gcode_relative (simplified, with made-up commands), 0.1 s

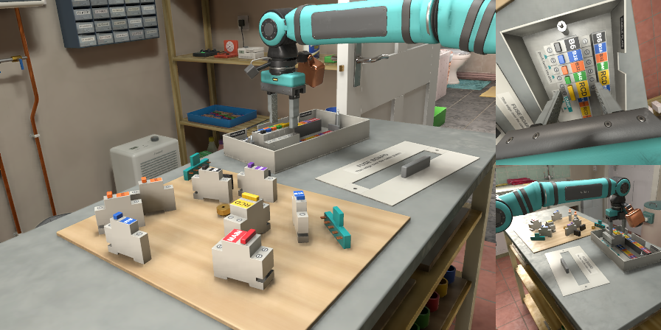R 920 -11 83, 1 0 -100, 99 -13 1, 61. Base. Camera 235 829 377, 65 -67 -35, -73 -68 -6

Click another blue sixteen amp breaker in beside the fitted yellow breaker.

G91 G1 X-10.6 Y11.6 Z8.4 A0.0 B-0.1 C5.0 S60.7
